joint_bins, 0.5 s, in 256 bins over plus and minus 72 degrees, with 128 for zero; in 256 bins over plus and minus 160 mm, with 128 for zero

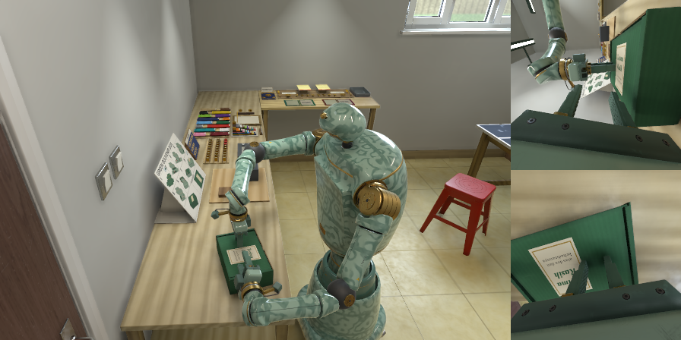R joints 101 1 -97 73 123 -102 102, 522 37 87, 0 -2 -100, 2 -100 2, 30. L joints 39 23 -1 76 150 -116 -144, 535 191 136, 1 -100 -1, 29 1 -96, 50. Torso joints 258. Base. Camera 680 1027 990, -19 -84 -50, -98 22 0

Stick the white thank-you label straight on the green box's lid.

130 127 129 124 131 125 126 70 128 128 128 128 128 128 128 116 128 128 128 128
